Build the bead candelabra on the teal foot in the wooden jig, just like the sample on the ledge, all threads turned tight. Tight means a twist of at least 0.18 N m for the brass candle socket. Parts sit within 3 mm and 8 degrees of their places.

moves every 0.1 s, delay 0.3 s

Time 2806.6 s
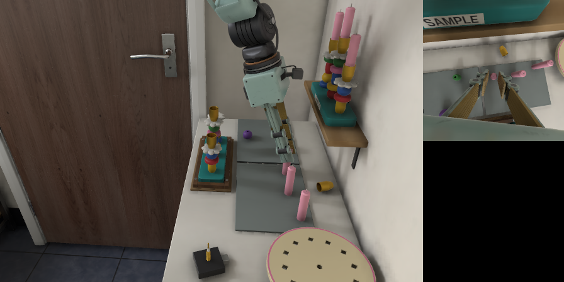C533 R550628436532594488467500406030e453464401

R500468500500500500506
R499467500
R500481500
R500493500
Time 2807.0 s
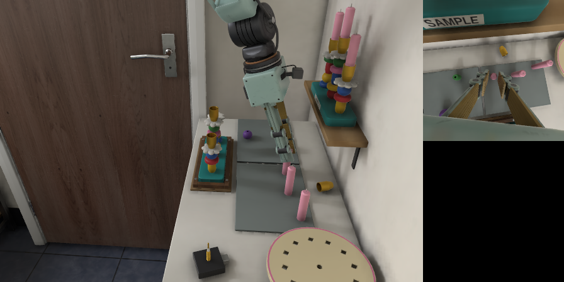C533 R550624436532594488467500406030e451460400

hold
hold
hold
hold
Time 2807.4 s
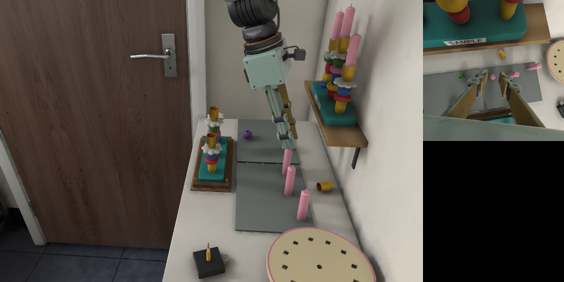C533 R549616436532594489467500406036e449456399

hold
R500515500
R501530500
R501533500
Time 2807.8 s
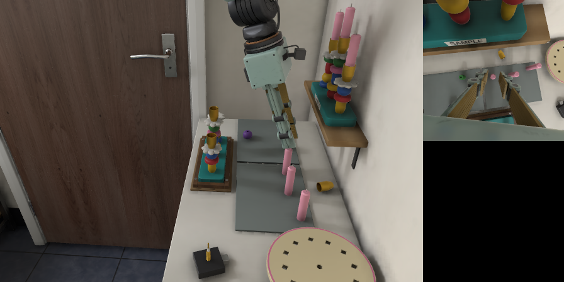C533 R549616436532594488467500406036e449457399

R500523499
R500510500501500499500
hold
hold
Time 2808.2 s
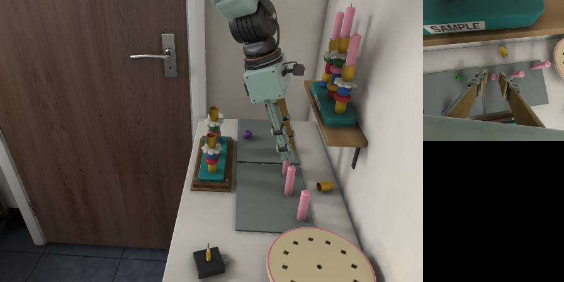C533 R550627436532594488467499406036e453464401

R499499500500500500478
hold
hold
hold
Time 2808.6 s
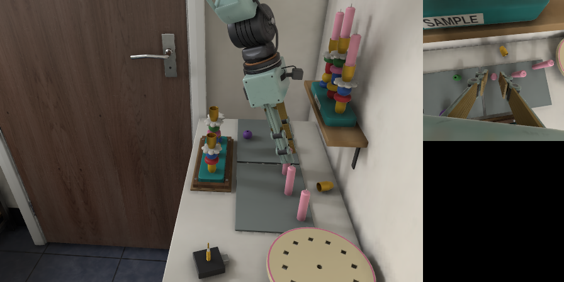C533 R550628436532594489467500406036e453464401

hold
hold
hold
R500500500500500500493
